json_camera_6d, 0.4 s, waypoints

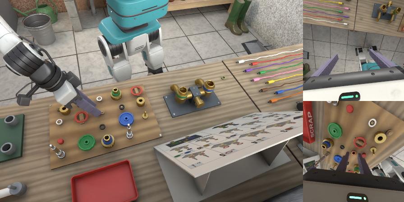R -198 27 616, 35 47 81, -57 -58 58, 35. L 306 -469 638, -6 56 83, -82 45 -36, 128. Base. Camera 1429, 6 -56 -83
{"right": {"position": [-0.198, 0.027, 0.616], "rotation": [-0.745, 0.664, -0.064, -0.569, -0.582, 0.582], "gripper": 0.035}, "left": {"position": [0.306, -0.469, 0.638], "rotation": [0.568, 0.701, -0.431, -0.821, 0.446, -0.357], "gripper": 0.128}, "base": [0.000, 0.000, 0.000]}

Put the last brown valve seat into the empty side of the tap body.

{"right": {"position": [-0.193, 0.032, 0.628], "rotation": [-0.728, 0.681, -0.077, -0.589, -0.564, 0.579], "gripper": 0.035}, "left": {"position": [0.306, -0.468, 0.638], "rotation": [0.568, 0.701, -0.431, -0.821, 0.446, -0.357], "gripper": 0.128}, "base": [0.000, 0.000, 0.000]}
